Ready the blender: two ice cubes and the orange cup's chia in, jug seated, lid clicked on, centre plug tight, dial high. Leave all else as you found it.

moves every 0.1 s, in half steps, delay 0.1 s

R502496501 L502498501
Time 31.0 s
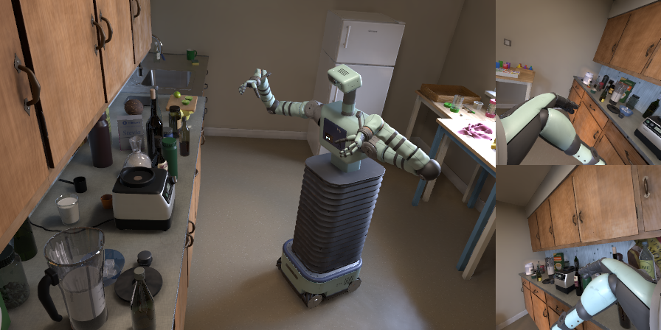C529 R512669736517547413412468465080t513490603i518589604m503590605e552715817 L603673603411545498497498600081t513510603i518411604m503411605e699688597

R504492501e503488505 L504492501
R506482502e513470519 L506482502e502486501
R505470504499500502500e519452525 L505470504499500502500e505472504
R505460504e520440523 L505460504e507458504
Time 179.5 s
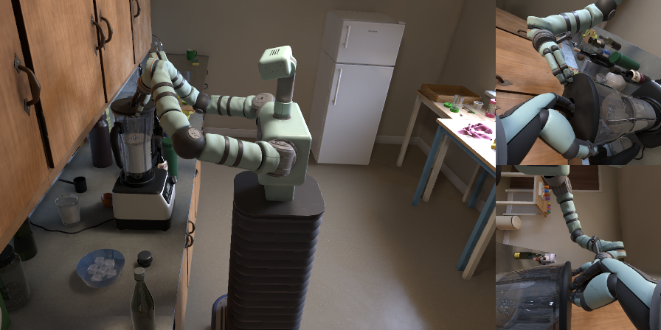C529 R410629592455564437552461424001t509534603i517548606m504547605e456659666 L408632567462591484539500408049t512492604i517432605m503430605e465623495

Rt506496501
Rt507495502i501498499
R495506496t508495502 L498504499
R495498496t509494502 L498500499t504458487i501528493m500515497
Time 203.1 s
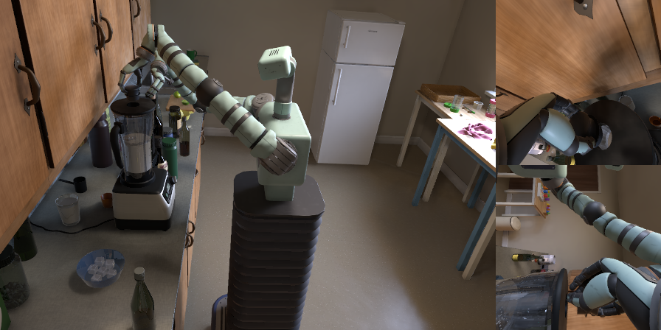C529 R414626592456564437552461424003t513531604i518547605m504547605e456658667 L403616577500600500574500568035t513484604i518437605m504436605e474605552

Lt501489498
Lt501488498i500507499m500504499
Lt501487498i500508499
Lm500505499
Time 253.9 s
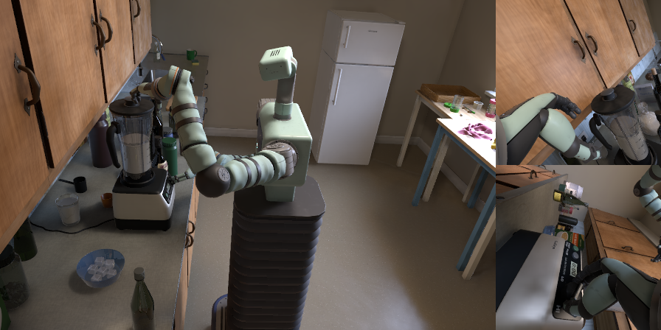C529 R435718592410543496484458411027t512519604i519559606m504559606e530725663 L427613535482588543589533469060t513497605i517425605m504424605e484633465

Rt504511498i498489497
Ri498489497
Rt505510498
Rm500494498
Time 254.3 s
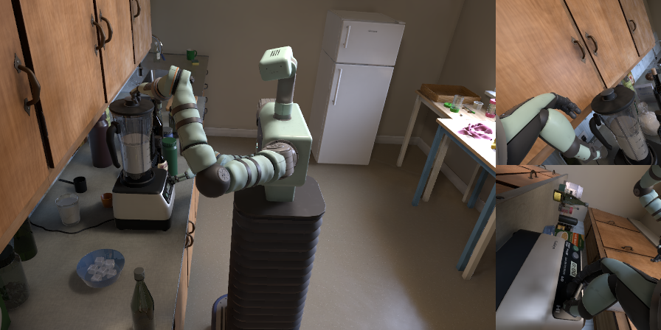C529 R435718592410543496484458411027t512519604i518559606m504559606e530725663 L427613535482588543589533469060t513497605i517425605m504424605e484633465

hold
hold
Rt502512498i499488497
Rt502513497m500493498
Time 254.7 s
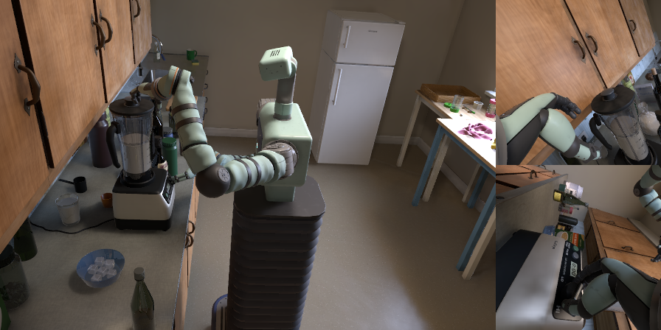C529 R435718592410543496484458411027t515519604i518559606m503559605e530725663 L427613535482588543589533469060t513497605i517425605m504424605e484633465

hold
Rt501512497
Rt501511498i498489497
hold
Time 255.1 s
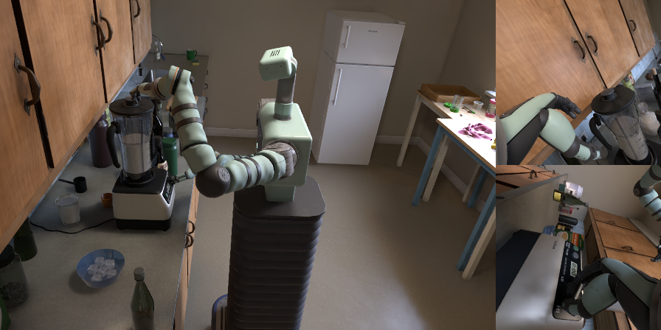C529 R435718592410543496484458411026t515519604i519559606m503559605e530725663 L427613535482588543589533469060t513497605i517425605m504424605e484633465

Rt501510498m501494498
hold
Rt501510498i499490497
Rm500494498
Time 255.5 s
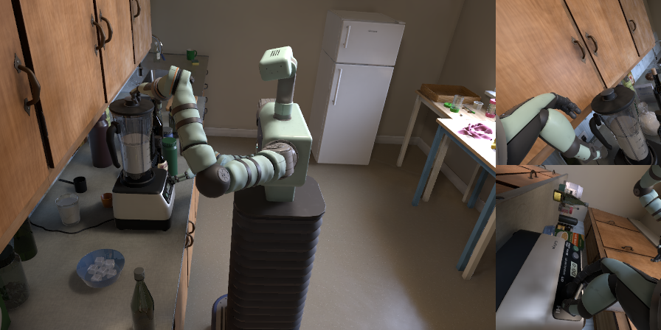C529 R435718592410543496484458411027t514519604i518559606m504559605e530725663 L427613535482588543589533469060t513497605i517425605m504424605e484633465

Rt500510498
Rt500512497i499488497m500493498
Rt501513497i499487497
hold
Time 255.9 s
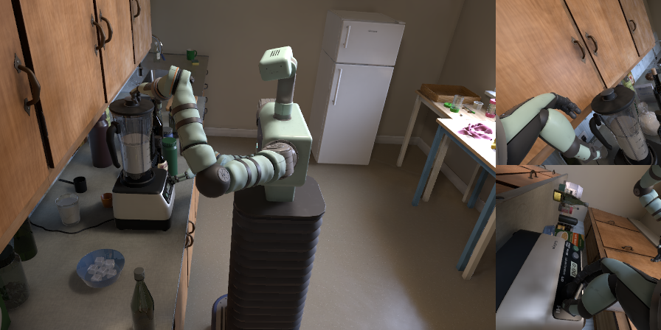C529 R435718592410543496484458411026t514519604i518559605m503559605e530725663 L427613535482588543589533469060t513497605i517425605m504424605e484633465

Rt500509498i499491498m500495498
Rt500503500i499497500m500498500
R503496503t500499500i500501500m500501500
Rt500499500i500501500m500501500
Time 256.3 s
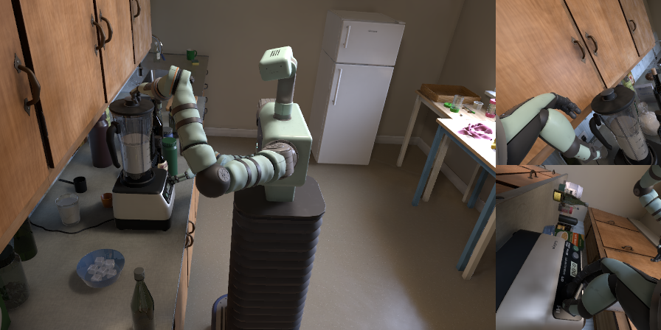C529 R435718592410543496484458411027t514519604i519559606m503559606e530725663 L427613535482588543589533469060t513497605i517425605m504424605e484633465

R505494504t500498500i500501500m500502500
R511492504t500497500i500502500m500502500
R522486505t500494500i499506499m500506499
R538476512t499493500i499508499m500507500
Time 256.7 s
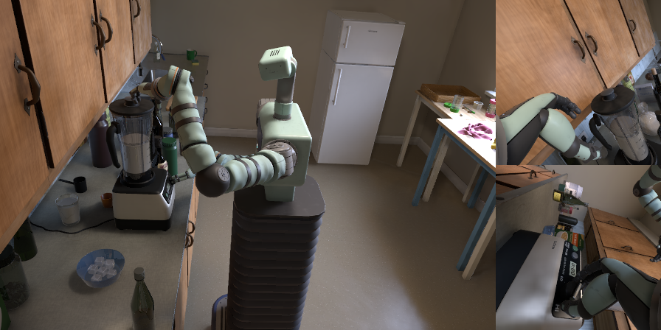C529 R437717593410543496484458411033t514516605i519563606m503562606e532725663 L426613536482588543589533469060t513497605i517425605m504424605e484633465

R546466527i499506499m500506500e541492517
R536460551498502499500i500502500e533482540
R524458569m500501500e518474562
R514466561i500499500e509474557
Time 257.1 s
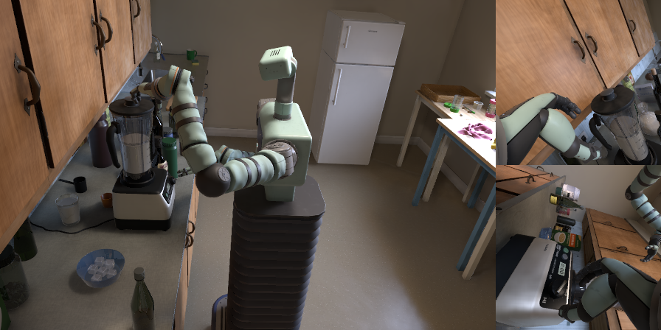C529 R445709601410543496483457411046t513510605i518569605m503569606e539721672 L427613535482588543589533469060t513497605i517425605m504424605e484633465

R508478542
R504486520
hold
hold
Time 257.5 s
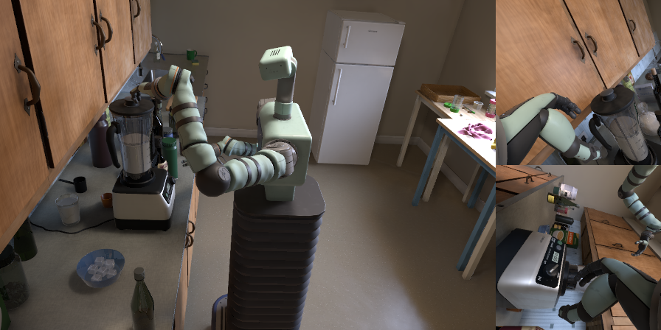C529 R446706608410543496483457411046t513510605i518568605m503569606e540718678 L426613536482589543589533469060t513497605i517425605m504424605e484633465

hold
hold
hold
hold
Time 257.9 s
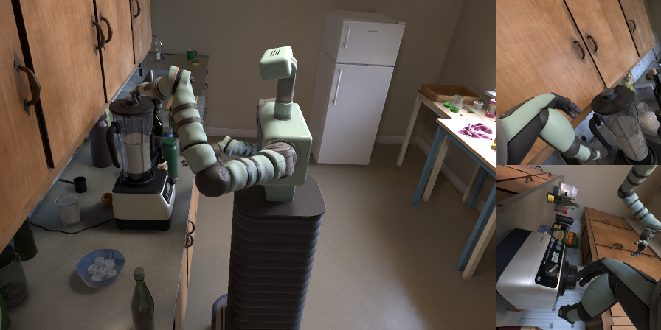C529 R446706608410543496483457411046t513510605i518568605m503569606e540718677 L427613536482588543589533469060t513497605i517425605m504424605e484633465

hold
hold
hold
hold
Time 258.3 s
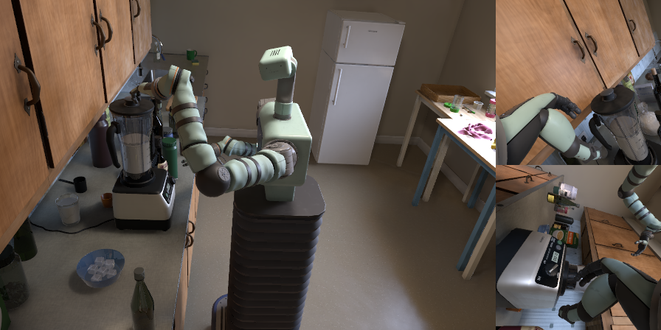C529 R446706608410543496483457411046t513510605i518568605m503569606e540718677 L426613536482589543589533469060t513497605i517425605m504424605e484633465

hold
hold
hold
hold
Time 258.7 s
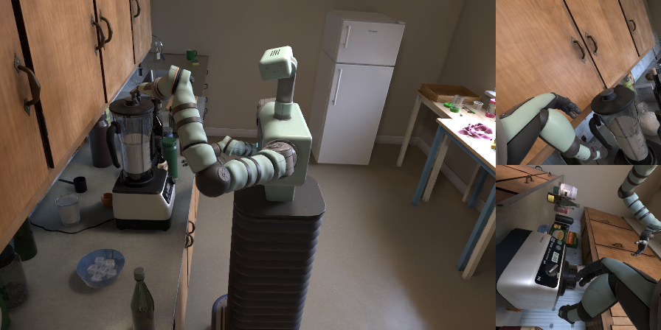C529 R446706608410543496483457411046t513510605i518568605m503569606e540718677 L426613536482589543589533469060t513497605i517425605m504424605e484633465

hold
hold
hold
hold
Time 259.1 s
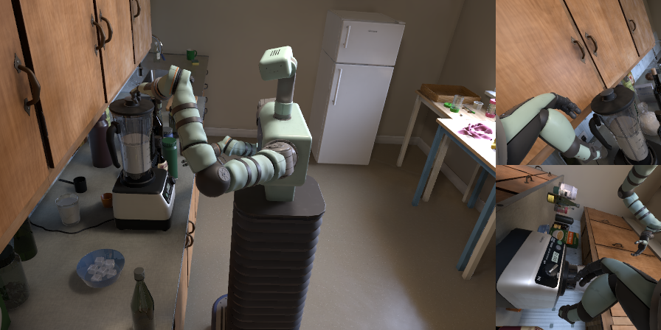C529 R446706608410543496483457411046t513510605i518568605m503569606e540718677 L426613536482589543589533469060t513497605i517425605m504424605e484633465

done
